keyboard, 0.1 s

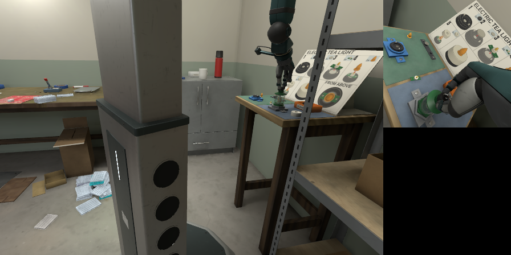R 397 130 854, 0 100 0, 81 0 59, 6, tips 15 32 124, 15 62 125, 7 43 70. Base. Camera 1034, 1 36 93, 100 -2 0

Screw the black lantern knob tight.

> x6 thumb 0 -1 0 index 0 1 0 middle 0 0 2
